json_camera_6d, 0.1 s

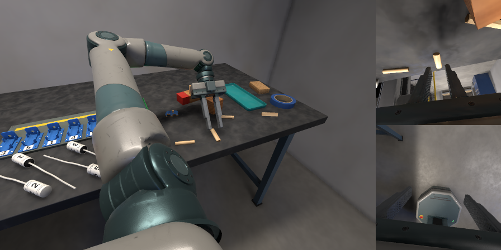R 418 151 271, 0 80 60, 31 57 -76, 128. L 100 2 634, 17 98 -12, 97 -14 20, 33. Camera 1272, 0 -80 -60
{"right": {"position": [0.418, 0.151, 0.271], "rotation": [0.952, -0.183, 0.246, 0.307, 0.567, -0.764], "gripper": 0.128}, "left": {"position": [0.100, 0.002, 0.634], "rotation": [-0.176, 0.151, 0.973, 0.970, -0.143, 0.198], "gripper": 0.033}}

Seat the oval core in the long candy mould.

{"right": {"position": [0.418, 0.151, 0.272], "rotation": [0.952, -0.184, 0.246, 0.307, 0.568, -0.764], "gripper": 0.128}, "left": {"position": [0.101, 0.018, 0.644], "rotation": [-0.171, 0.162, 0.972, 0.970, -0.147, 0.195], "gripper": 0.033}}
